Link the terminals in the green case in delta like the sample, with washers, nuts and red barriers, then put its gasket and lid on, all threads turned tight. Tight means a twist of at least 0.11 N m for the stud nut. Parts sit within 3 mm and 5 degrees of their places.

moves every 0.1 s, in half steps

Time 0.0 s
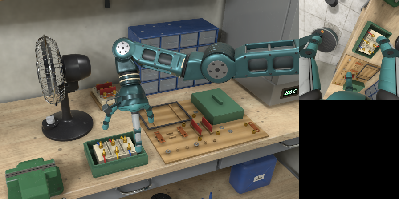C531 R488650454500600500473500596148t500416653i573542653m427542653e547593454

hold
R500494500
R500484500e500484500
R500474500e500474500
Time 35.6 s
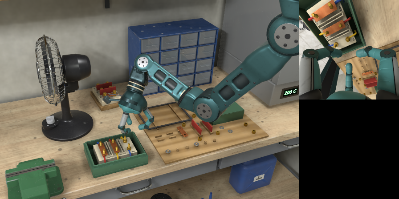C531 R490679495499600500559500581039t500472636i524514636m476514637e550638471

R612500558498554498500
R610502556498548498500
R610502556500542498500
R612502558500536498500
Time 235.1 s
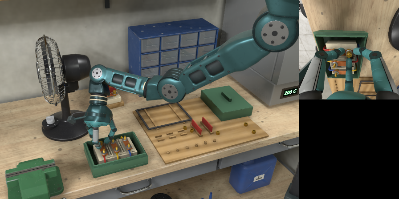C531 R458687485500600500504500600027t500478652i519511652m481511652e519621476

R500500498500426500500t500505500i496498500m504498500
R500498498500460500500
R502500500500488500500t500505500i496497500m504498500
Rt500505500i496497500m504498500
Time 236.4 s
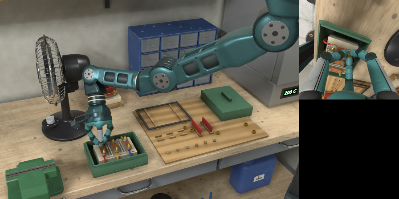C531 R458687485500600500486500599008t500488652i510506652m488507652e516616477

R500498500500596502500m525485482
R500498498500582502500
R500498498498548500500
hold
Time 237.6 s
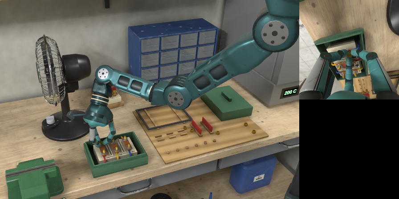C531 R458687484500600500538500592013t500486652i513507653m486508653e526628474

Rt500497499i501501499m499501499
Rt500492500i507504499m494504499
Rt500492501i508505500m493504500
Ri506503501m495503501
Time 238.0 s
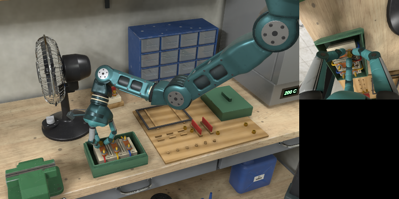C531 R458687484500600500539500592025t500479652i518510652m481511652e526628474

Ri502501500
Rt500499500
Rm501500500
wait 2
R500500500500472500500t500501500m501499500
R500500500500450500500t500503500i498499501m503498500
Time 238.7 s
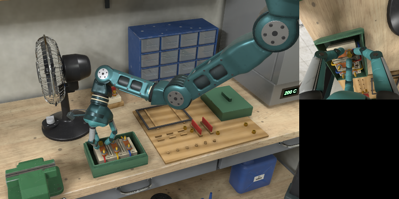C531 R458687484500600500533500594029t500477653i520511652m480512653e525627475

R500498500500458500500t500505500i496498501m505497500
R500500500t500505500i496498500m505497500
Rt500505500i495497500m505497500
Rt500505500i495497500m505497500
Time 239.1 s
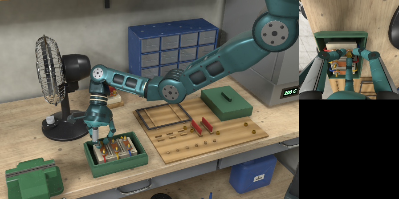C531 R458687485500600500515500599018t500483653i516509653m485508653e521623476

Rt500505500i495497500m505497500
Rt500505500i495497500m503498500
Rt500505500m501500499
Rt500507496i489494494m512493493
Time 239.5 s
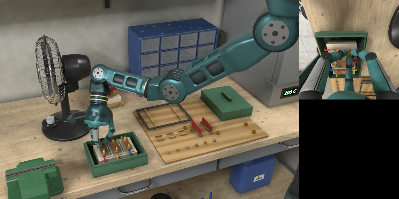C531 R458687484500600500515500599011t500487654i512507654m487507654e521623476

Rt500513492i482490488m520488487
R500500500500506500500t500515491i480489486m522487486
R500500500500538500500t500514492m521488487
R500500500500574500500
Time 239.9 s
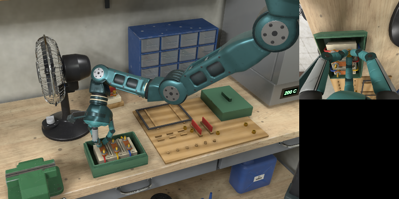C531 R458687485500600500525500597008t500488652i511506652m489507653e523625475

R500498500500596500500t500515492i481489487m522488486
R500500498500594500500t500517490i478488485m524486484
R500500498500562502500t500520488i475486482m526485481
Rt500520488i473485480m528484479
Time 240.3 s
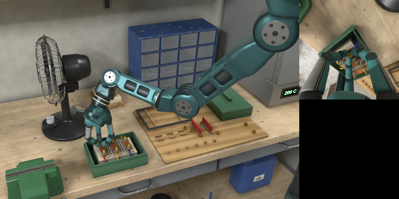C531 R458687484499600500574501567009t500490651i512507653m488507653e532634471

R504500503t500517490
hold
hold
Rt500512493i478488486m522488486
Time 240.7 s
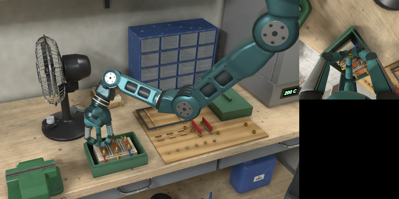C531 R458687484499600500575501566008t500491651i512507653m488507653e532634470

Rt500504498i492496496m508496496
Rt500499500i501500500m499500500
Rt500499500
Rt500499500i501501500m499501500
Rt500499499i501501499m499501499
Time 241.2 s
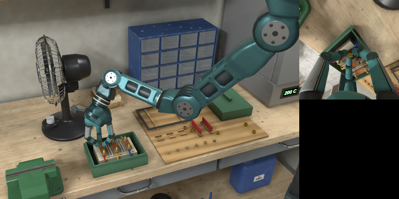C531 R458687484499600500575501566014t500487652i515508654m486508654e532634470

Rt500495499i504502499m496503499
Rt500490500i507504499m493504499
Rt500488501i505503500m494503500
Rt500494501m497502500
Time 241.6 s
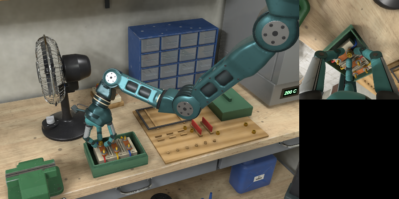C531 R458687485499600500575500566030t500476652i520512653m480512653e532634470

hold
hold
R500486500i498499499m502499499
R504470501500504500500t500504498i493496497m507496497
R530454503500518500500t500501500i498499499m502499499
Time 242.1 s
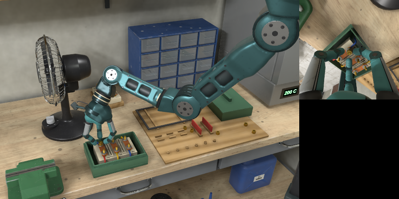C531 R459683485499600500576501564023t500478651i517510651m483510651e532635470

R562450505500534498500t500505499i494497498m506497498
R596464511500546498500t500508497i491495496m509495496
R617482515500552500500t500499501i503502502m497502502
R627496514500554500500
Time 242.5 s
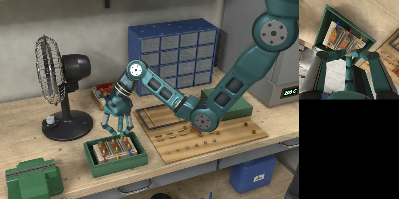C531 R479676487499600500593501537017t500481651i514508651m486508651e547643466

R627500516500554500500
R624502520498554498500
R625502526498554498500
R625502530500554498500
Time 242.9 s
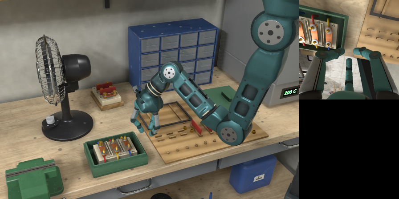C531 R504676491499600500600501500027t500478652i519511653m481511653e567650459

R624502532500554498500
R624502536500556498500
R621502540500556498500
R618502543500554498500
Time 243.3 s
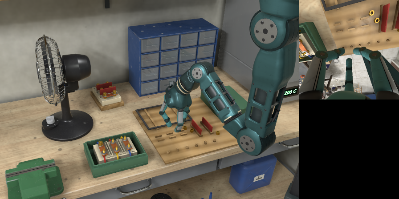C531 R529676498498600500592501462027t500478652i519511653m481511653e581651448

R617502549501554496500
R617502553501554496500
R616504555500554498500
R616506557500554498500
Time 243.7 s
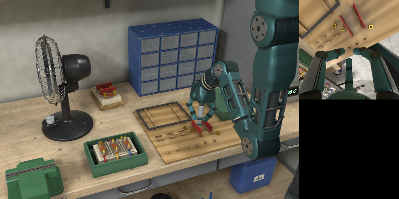C531 R552677508498600500572501430027t500478652i519511653m481511653e583651441

R612514556501554496500
R595534549501550496500
R572556539500544498500
R544566524500536498500
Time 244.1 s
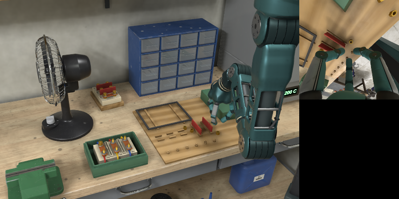C531 R570684517499600500544500410027t500478652i519511653m481511653e580651441

R522562512500528498500
R508546503500516498500
R500530502
R500514500
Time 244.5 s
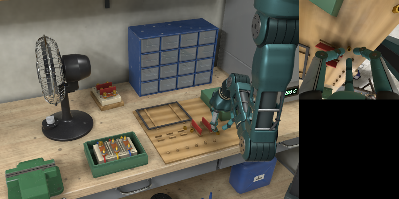C531 R571693518499600500535500406027t500478652i519511653m481511653e580650438

R500506500
hold
hold
hold
R502504502500494500500
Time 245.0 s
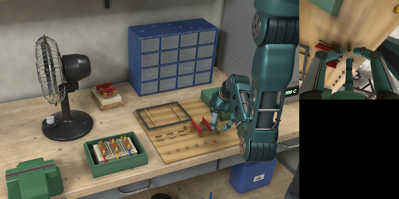C531 R571693518500600500536500407027t500478652i519511653m481511653e580650438

R501508504500490500500
R503512505502488498500
R502514502502490500500
R502516500500492500500
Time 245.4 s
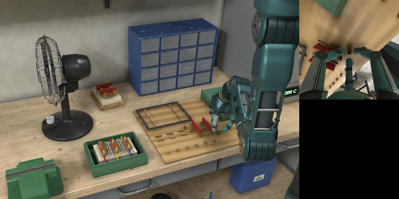C531 R572696519500600500543500410027t500478652i519511653m481511653e579650438

R500516500
R500516500
R500516498
R500510500
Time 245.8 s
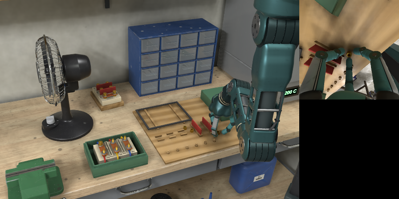C531 R572699519500600500544500410027t500478652i519511653m481511653e579650437

hold
Rt500503500i497498500m503499500
Rt500505500i495497500m504497500
Rt500505500
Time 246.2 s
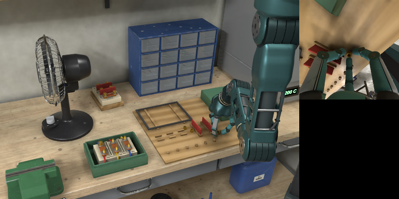C531 R572699519500600500544500410020t500482652i516509653m484509653e579650437

Rt500505500i495497500m505497500
Rt500505500i495497500m505497500
Rt500505500i495497500
Rt500505500i495497500m505497500
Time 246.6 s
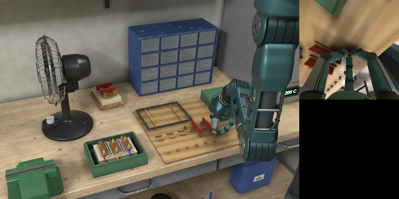C531 R572699519500600500544500410011t500487653i512507653m487507653e579650437

Rt500503498i496498497m504497497
Rt500505496i492495494m509495494
Rt500506496i491495494m509495494
hold
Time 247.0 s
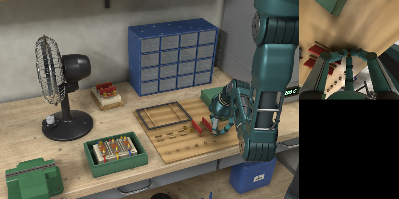C531 R572699519500600500544500410009t500487652i511506652m488507652e579650437

R500496500i492496496m508496496
R500490500
R500482500
R500480500
